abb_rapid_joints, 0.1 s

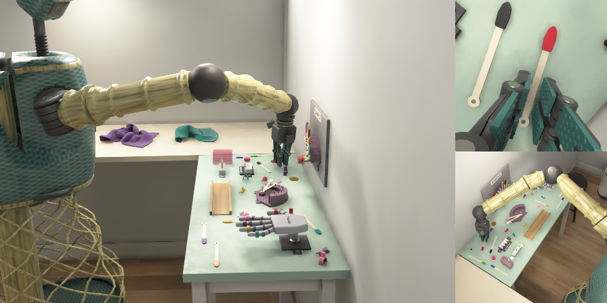R joints 108 39 55 82 -63 -65 -60, 871 -247 33, 0 17 -99, 100 3 0, 15. Torso joints 554. Camera -6 -1924 677, 35 89 -31, 93 -37 -2
MoveAbsJ [108.1,38.6,55.5,81.6,-62.8,-64.9,-59.9], vmax, fine, tool0;
g_MoveTo 14.9;
Set_torso [553.5];

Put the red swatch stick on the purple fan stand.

MoveAbsJ [107.7,38.3,55.5,81.0,-62.7,-64.7,-60.2], vmax, fine, tool0;
